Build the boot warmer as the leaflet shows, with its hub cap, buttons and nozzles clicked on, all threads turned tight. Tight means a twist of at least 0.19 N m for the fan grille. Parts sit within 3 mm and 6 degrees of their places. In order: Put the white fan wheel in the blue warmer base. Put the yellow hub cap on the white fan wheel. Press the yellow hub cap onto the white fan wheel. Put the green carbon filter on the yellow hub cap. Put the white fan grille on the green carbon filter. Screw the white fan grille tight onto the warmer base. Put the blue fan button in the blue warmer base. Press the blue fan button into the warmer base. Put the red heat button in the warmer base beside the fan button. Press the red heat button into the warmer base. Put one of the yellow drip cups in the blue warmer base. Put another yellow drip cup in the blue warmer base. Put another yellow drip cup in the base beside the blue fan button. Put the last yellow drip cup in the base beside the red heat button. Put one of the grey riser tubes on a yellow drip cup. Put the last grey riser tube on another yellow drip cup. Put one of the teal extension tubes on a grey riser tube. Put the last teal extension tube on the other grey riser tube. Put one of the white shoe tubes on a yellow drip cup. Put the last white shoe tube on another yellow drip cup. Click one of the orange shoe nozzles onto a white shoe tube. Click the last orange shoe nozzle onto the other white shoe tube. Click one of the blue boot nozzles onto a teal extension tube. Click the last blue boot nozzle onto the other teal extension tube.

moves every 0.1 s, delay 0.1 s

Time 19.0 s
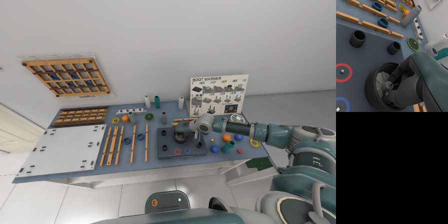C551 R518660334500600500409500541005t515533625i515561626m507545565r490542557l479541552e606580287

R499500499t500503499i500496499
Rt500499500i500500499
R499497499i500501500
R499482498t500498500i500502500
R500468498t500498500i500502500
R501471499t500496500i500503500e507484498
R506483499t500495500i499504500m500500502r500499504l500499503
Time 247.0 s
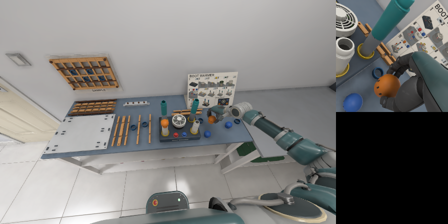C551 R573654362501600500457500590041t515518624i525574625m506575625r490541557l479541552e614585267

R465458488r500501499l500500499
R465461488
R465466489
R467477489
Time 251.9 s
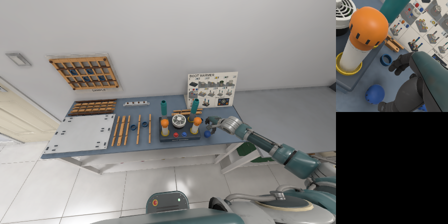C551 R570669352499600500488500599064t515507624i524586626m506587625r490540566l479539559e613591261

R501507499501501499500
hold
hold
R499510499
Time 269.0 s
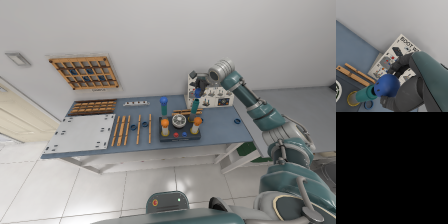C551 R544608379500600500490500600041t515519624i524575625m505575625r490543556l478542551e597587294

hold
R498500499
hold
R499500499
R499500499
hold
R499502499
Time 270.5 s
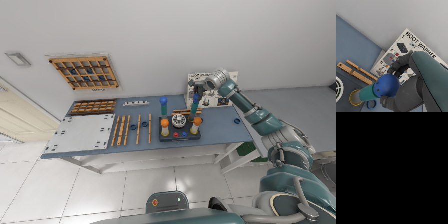C551 R544619379500600500490500600041t515519624i524575625m505575625r490543556l478542551e598590291

R499513499
R499513499
R499514498
R499516498
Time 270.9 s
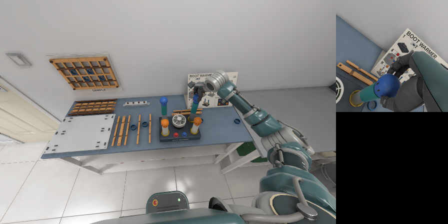C551 R544621380500600501490499600041t515519624i524575625m505575625r490543556l478542551e597591292

R500518498
R500519498
R499516499
hold
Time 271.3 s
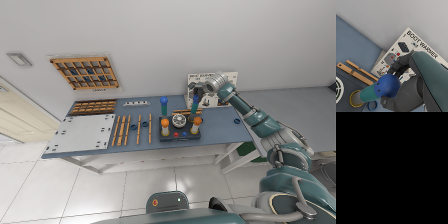C551 R544622380500600502490498600041t514518624i524575625m505575625r490543556l478542551e597592292

hold
R499508498t502522495i499489498m500489497
R499502498t501500500i500500501m500499500
R499501498t500499500i500501500m500501500
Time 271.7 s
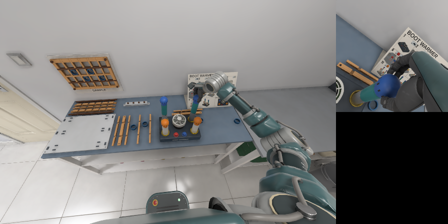C551 R544622380500600501490499600042t514518624i524575625m505575625r490543556l478542551e597591292

Rt500499500i500502500m500501500
R498500497t500499500m500502500
R498497497t500499500i500503500m500503500
R499484498t500492500i500508500m500509500r500498504l500499503
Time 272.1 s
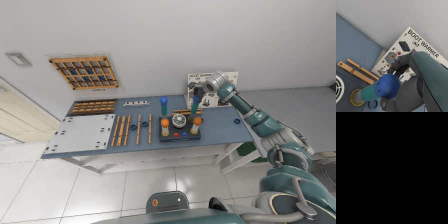C551 R544622379500600500490500600047t514515624i524577625m505577625r490543556l478542551e597591291

R500472498t500488500i500513500m500513500r500499503
R502473495t501491500i500509500m501510500r500498507l501498506
R505482490m501504500r500500504l501499503
R512486483r500500504l500500503
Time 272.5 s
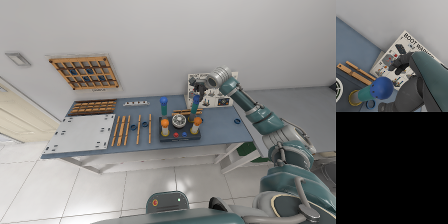C551 R544616378500600500490500600066t514506624i524588625m506588625r490542559l478541554e598589292

R518487476r500500502l500500502
R524488469r500500502
R527490464
R529490461r500499501l501500501
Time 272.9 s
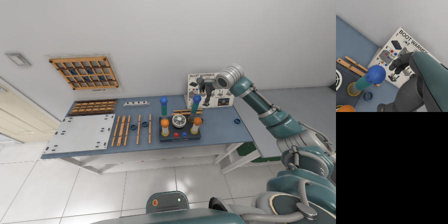C551 R551610369500600500490500600070t515504624i524589625m506590625r490541564l478540558e606584284

R529490461r500499501
R525491466r500499501
R520493473l500499501
R510496485
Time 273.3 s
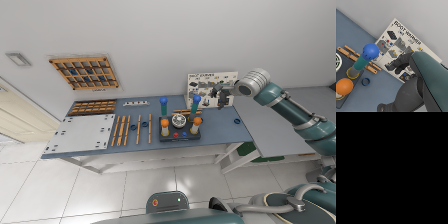C551 R563606355500600501490499600070t515504624i524589625m506590625r490540566l479540559e618572268

hold
hold
R499500500
hold
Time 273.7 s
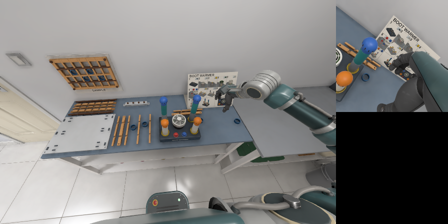C551 R566605351500600500490500600070t515504624i524589625m506590625r490540566l478539560e621567263

hold
hold
hold
hold
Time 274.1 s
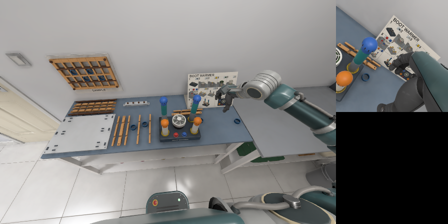C551 R566605351500600500490500600070t515504624i524589625m506590625r490540566l478539560e621566263

hold
hold
hold
hold
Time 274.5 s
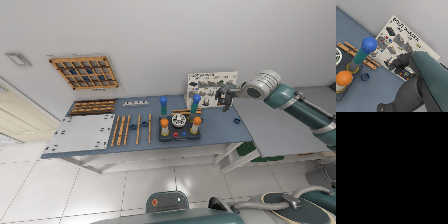C551 R566605351500600500490500600070t515504624i524589625m506590625r490540566l478539560e621566263

hold
hold
hold
hold
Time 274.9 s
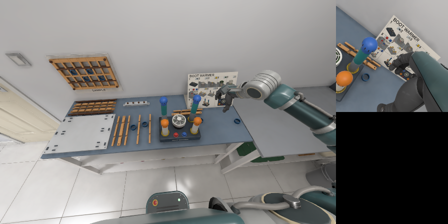C551 R566605351500600500490500600070t515504624i524589625m506590625r490540566l478539560e621566263

done
